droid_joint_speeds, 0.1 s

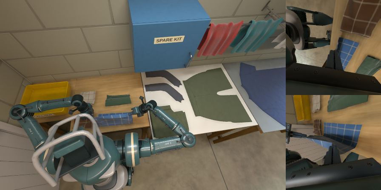R joints 53 90 -47 133 -51 63 -161, 309 -201 161, 3 72 -70, 30 -67 -68, 2. L joints 112 38 -97 122 125 -80 170, 292 75 165, -27 -15 -95, 96 -3 -26, 2. Torso joints 322. Base. Camera -45 -245 1080, 48 -6 -87, -9 -100 2

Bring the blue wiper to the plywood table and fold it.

[-0.08, 0.18, -0.08, 0.14, 0.07, -0.12, -0.09, 0.99, 0.13, 0.05, -0.13, 0.28, -0.08, 0.24, 0.13, 1.00, 0.002, 0.000, 0.000, 0.00]
